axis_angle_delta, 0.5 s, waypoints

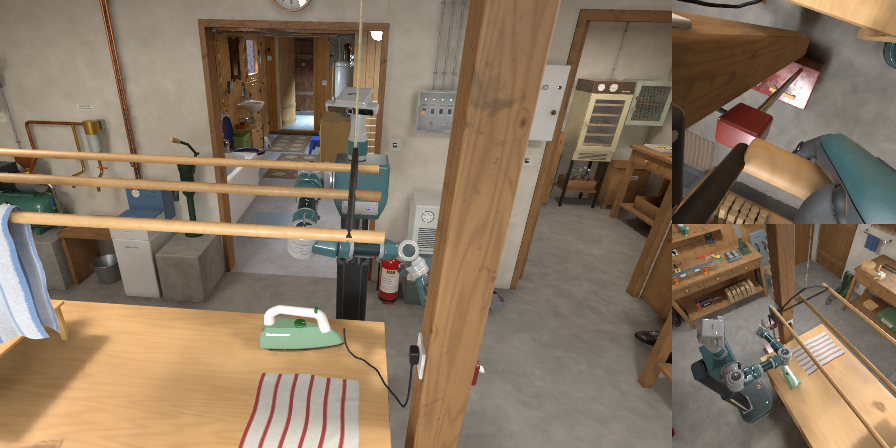R 447 317 217, 36 92 -19, 2 -21 -98, 61, tips 15 8 125, 21 84 126, 4 85 125, -12 84 122, -27 84 110. Camera 1446 16 939, -90 -6 -42, -8 100 2

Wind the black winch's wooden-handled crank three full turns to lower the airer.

position: -1.3 -2.2 1.2; rotation: -0.75 0.61 -0.26 2.5; gripper: 6.2; thumb: 0.0 0.0 0.0; index: 0.0 0.0 0.0; middle: 0.0 0.0 0.0; ring: 0.0 0.1 0.0; little: 0.0 0.2 -0.1
